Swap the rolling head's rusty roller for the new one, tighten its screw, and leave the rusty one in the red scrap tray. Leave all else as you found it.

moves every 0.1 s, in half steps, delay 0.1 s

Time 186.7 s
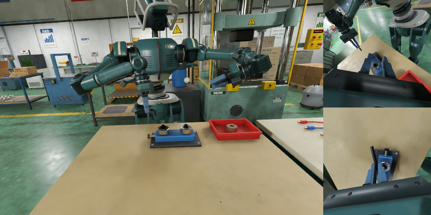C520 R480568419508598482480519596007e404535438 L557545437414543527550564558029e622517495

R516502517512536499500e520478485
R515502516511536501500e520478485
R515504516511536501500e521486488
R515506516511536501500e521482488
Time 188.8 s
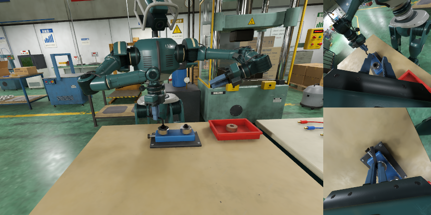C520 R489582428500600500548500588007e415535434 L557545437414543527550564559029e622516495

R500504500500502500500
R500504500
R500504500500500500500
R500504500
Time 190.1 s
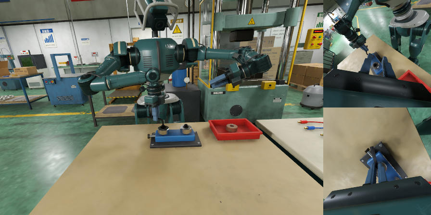C520 R489582428500600500548500588007e415535434 L557545437414543527550564559029e622516495

R497502496500488500500
R499502497500490500500
R499504497500490500500
R499502497500488500500
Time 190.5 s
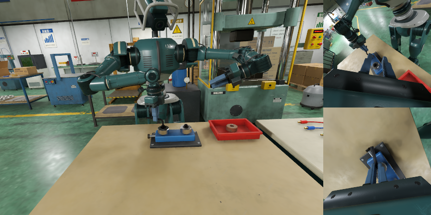C520 R488583427500600500541500591007e414535434 L557545437414543527550564559029e622516495

R498500499500494500500
R499500502500502500500
R499502502500508500500
R501504503500512500500
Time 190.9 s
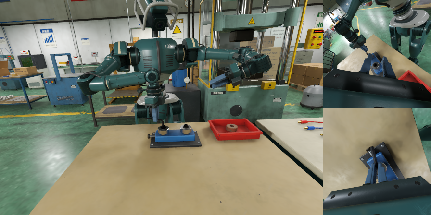C520 R488583427500600500539500592007e414535434 L557545437414543527550564559029e622516495

R501504503500512500500
R501502503499512502500
R503502504499512502500
R503504504500512500500
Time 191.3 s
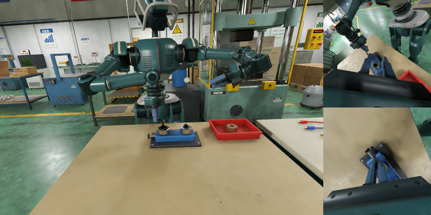C520 R489584428500600500547500588007e414536435 L557545437414543527550564559029e622516495

R503504504500512500500
R500502504502512501500
R501502503502512501500
R501502503500512500500
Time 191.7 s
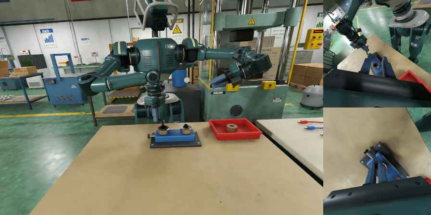C520 R489584428500600500554500584007e415536435 L557545437414543527550564559029e622516495

R501502503500512500500
R502502501500512500500
R504502502502512501500
R504502502500512500500
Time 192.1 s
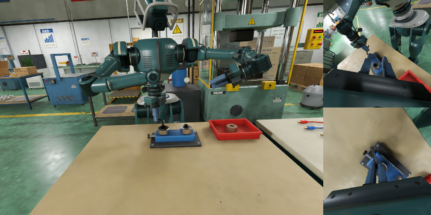C520 R490584429500600500561500579007e415537435 L557544437414543527550564559029e622516495

R503502504500512500500
R501502503500512500500
hold
R500502500
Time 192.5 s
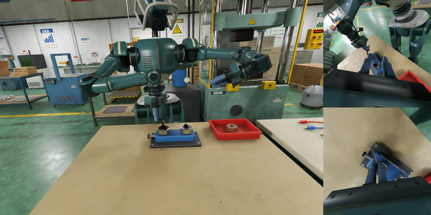C520 R490584429500600500568500573007e416537435 L557545437414543527550564559029e622516495

hold
hold
R504502502500514500500
R506502505500526500500
R506502505500530500500
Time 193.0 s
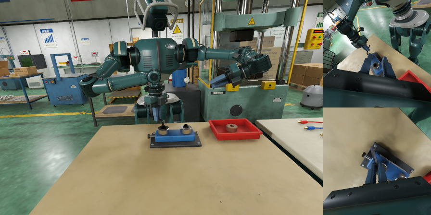C520 R490584430501600500573500569007e416538435 L557544437414543527550564559029e622516495

R508502506502530501500
R509502504502530501500
R509502504500532500500
R511502505500532500500
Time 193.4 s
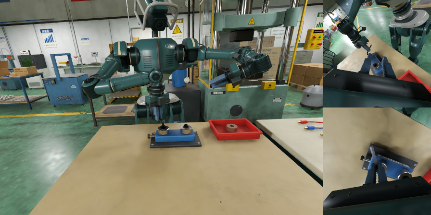C520 R492584431500600500586500552007e418539435 L557544437414543527550564559029e622516495

R513502506500532500500
R514502504500530500500
R514502504501528498500e508496497
R514502504499528497500e503486493
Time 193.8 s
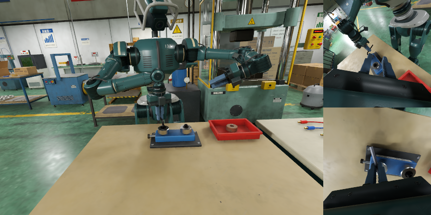C520 R493584432499600500594501533007e420541435 L557544437414543527550563559029e622516495

R514502504499526497500e505490494
R512502503499518497500
hold
R510502502
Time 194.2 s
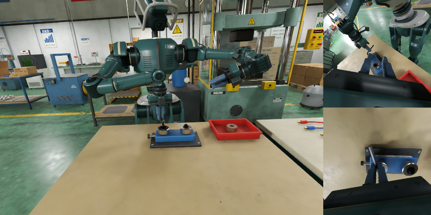C520 R494584432499600500598501521008e421539434 L557544437414543527550563559029e622517495

hold
R510502502502506496500
R513502502500512496500
R514502502500520496500
R516502503499522497500
R517502501499522497500
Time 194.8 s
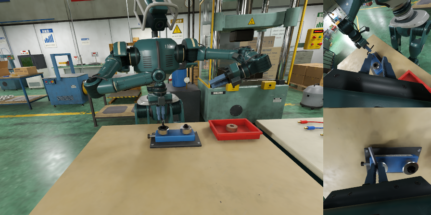C520 R495584432499600500599501515008e421539434 L557544437414543527550563559029e622516495

R514502502500516496500
hold
R513502502
hold
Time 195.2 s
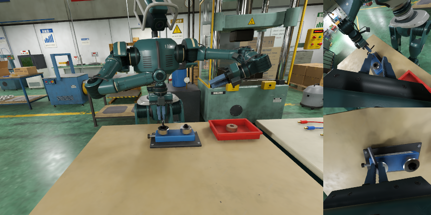C520 R495584432499600500600501507009e422540434 L557544437414543527550563559029e622516495

hold
R515502501499508497500
R517502501499514497500
R519502502500518496500
R520502500501516494500
R520502500501512494500
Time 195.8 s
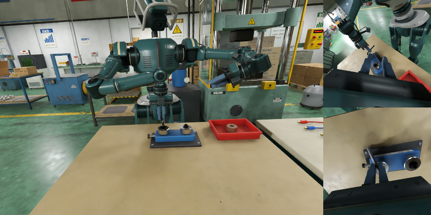C520 R495584432498600500600502500010e423540434 L557544437414543527550563559029e622516495

hold
hold
R514502502501492494500
R510502502501482494500
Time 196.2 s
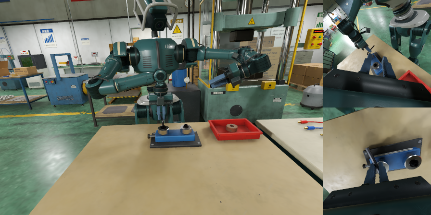C520 R495584432498600500600502497011e423540434 L557544437414543527550563559029e622516495

R506502501500478496500
R502502501499478497500
R500502500499478497500
R496502498499480497500
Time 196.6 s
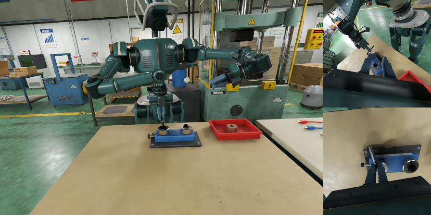C520 R495584432499600500599501514008e422539434 L557544437414543527550564559029e622516495

R496498498501484498500
R498492499
R500484500
R500480500
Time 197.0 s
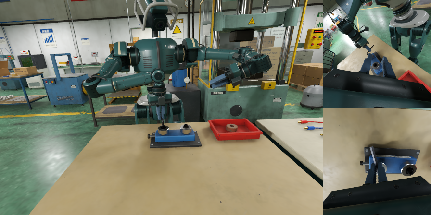C520 R494583432500600500597500524007e420538434 L557545437414543527550564559029e622517495

R500476500
R505474498e501472489 L498502499
R528462487502498490500e507462486 L489508495495502502500
R554452475508494479500e515470487 L479516492489506504500
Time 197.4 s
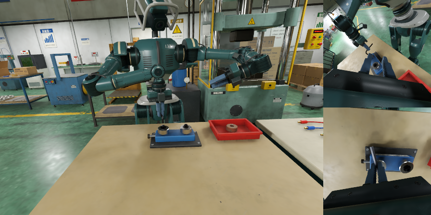C520 R495578432500600500597500524007e421535433 L557545437414543527550564559029e622516495

R574462465510492469500 L465524485481510507500
R585478461512490466500 L456530481476512509500
R589486458512490466500 L450534479474512508500
R590486459510490465500 L450534479474512508500
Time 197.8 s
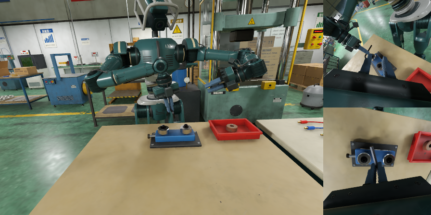C520 R509571425519598508594479528007e426532431 L550549434414542528551572547029e620519490

R590486459511490463500 L450534479473514509500
R585486461510492465500 L452532479474512508500
R564490468508494473500 L463524485480508506500
R541494479504496482500 L477514492488506503500
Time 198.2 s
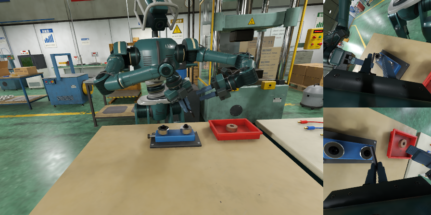C520 R528568416542589518583454532007e436535431 L539556429414543528550583527029e616525483

R520498492 L490506498
L496502498497500501500
R500500500
hold
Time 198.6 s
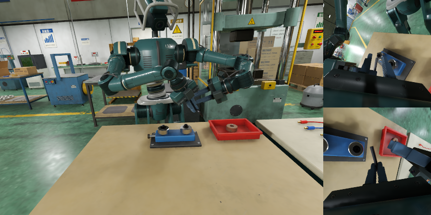C520 R533567414549585520578447532007e439536431 L536558428414543528549585520029e614526481

hold
L495504497
L488510497
L481516493
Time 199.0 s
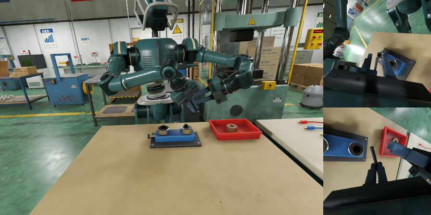C520 R533567414549585520578447532007e439536431 L536559428414543527549585520029e614526481

L476520491e487504481
L474522490
L475520488
L479516492
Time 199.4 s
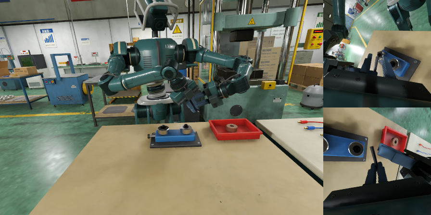C520 R533567414549585520579447532007e439536431 L531563426414543528549585521029e612528478

L487510494
L495506497
hold
hold
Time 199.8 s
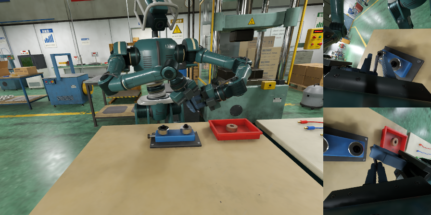C520 R533567414549585520579447532007e439536431 L528565425414543528549585521029e610529475

hold
L500498500500502500471
hold
L500500500
hold
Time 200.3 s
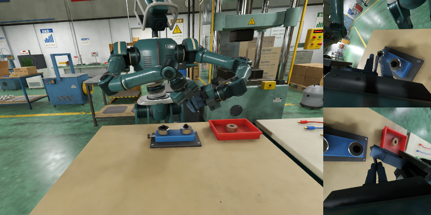C520 R533567414549585520579447532007e439536431 L528565425414543528549585520015e609529475

hold
hold
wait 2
R500500500500500500529
hold
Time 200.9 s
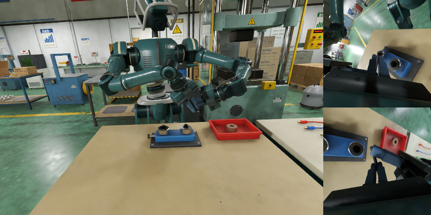C520 R533567414549585520579447532007e439536431 L528565425414543528549585520008e609529475

hold
hold
hold
hold
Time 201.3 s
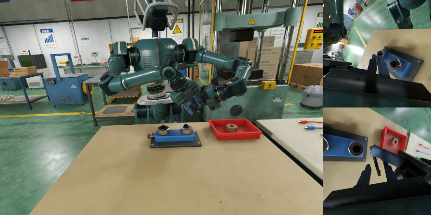C520 R533567414549585520578447532036e439536431 L528565425414543528549585520008e609529475

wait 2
R491486496
R481470493
R464456487498502499500
R449452482496508498500 L502498501
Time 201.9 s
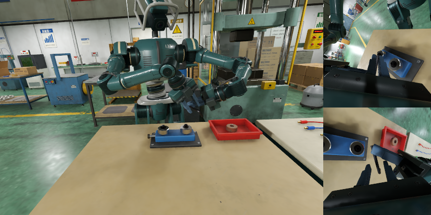C520 R531564413549585520579447532036e438534431 L528565425414543528549585520008e609529475

R428464475491520496500 L512494503501498498500
R413482474487528494500 L520488505504494495500
R406494473486534493500 L523494498511486490500
R406498473485534495500 L521504488516478485500
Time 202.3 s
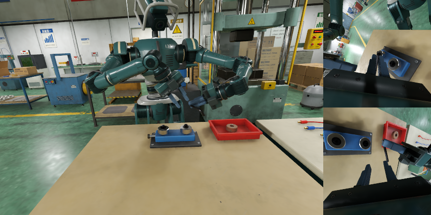C520 R517556408553584508581447525036e422533432 L531564425414544527550584522008e611528477

R406500473485534495500 L519510483519474483500
R406500473483534494500 L518512482520474481500
R406500473484534492500 L516514481521474479500
R406498473486534493500 L514514480520472481500
